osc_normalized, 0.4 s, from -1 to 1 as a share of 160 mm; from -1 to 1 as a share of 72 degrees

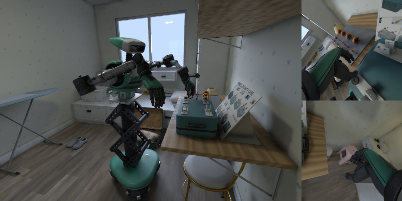R 423 -490 1116, 1 1 -100, 82 -57 0, 42, tips 15 18 125, 21 75 125, 4 76 125, -12 76 122, -28 78 109. L 530 19 1019, -1 -1 -100, -35 -94 1, 36, tips 16 -24 124, 24 -75 125, 6 -76 125, -10 -40 66, -22 -39 59. Base. Camera 631 -1107 1336, -34 89 -30, 94 35 -4

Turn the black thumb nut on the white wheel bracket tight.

[0.000, 0.000, 0.000, 0.000, 0.000, 0.000, 0.12, 0.000, 0.000, 0.000, 0.000, 0.000, 0.000, 0.000, 0.000, 0.000, 0.000, 0.000, 0.000, 0.000, 0.000, 0.000, -0.073, -0.107, 0.000, 0.000, 0.000, 0.000, 0.10, -0.013, 0.040, 0.005, 0.000, 0.000, 0.000, 0.000, 0.000, 0.000, 0.000, 0.000, 0.000, 0.000, 0.000, 0.000, 0.000, 0.000, 0.000]
